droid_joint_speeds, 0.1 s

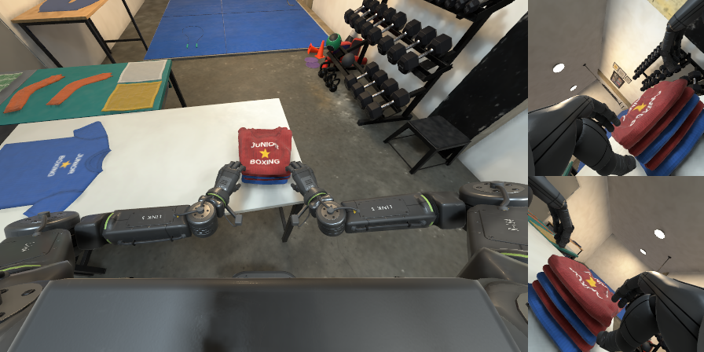R joints 60 52 -110 131 -36 -67 104, 442 -91 125, 59 21 -78, 74 26 63, 43, tips 13 11 104, 18 67 105, 3 67 105, -10 68 102, -23 69 92. L joints 40 51 -88 130 -36 -63 90, 442 78 125, 60 -20 -78, -74 25 -63, 44, tips 13 -11 105, 18 -67 105, 3 -67 105, -11 -68 102, -23 -70 92. Torso joints 764. Base. Head 0 57. Camera 123 0 621, 55 0 -84, 0 -100 0

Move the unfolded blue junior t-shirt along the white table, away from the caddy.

[0.27, 0.12, 0.11, 0.27, 0.78, -0.05, -0.33, 0.46, 0.000, 0.000, 0.000, 0.000, 0.000, 0.000, 0.000, 0.000, 0.000, 0.000, 0.000, 0.000, 0.000, 0.000, 0.000, 0.21, 0.02, 0.10, 0.26, 0.70, -0.34, -0.30, 0.46, 0.000, 0.000, 0.000, 0.000, 0.000, 0.000, 0.000, 0.000, 0.000, 0.000, 0.000, 0.000, 0.000, 0.000, 0.000, 0.000, 0.000, 0.000, 0.00, 0.00, 0.00]
